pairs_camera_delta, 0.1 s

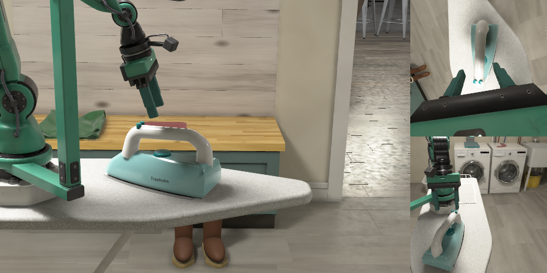R -111 -67 1534, 28 90 34, -10 38 -92, 64. Camera 1475, 2 -95 -30

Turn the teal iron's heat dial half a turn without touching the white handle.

position x=+6 y=+18 z=+7 rotation rx=-1.1 ry=-2.1 rz=+6.6
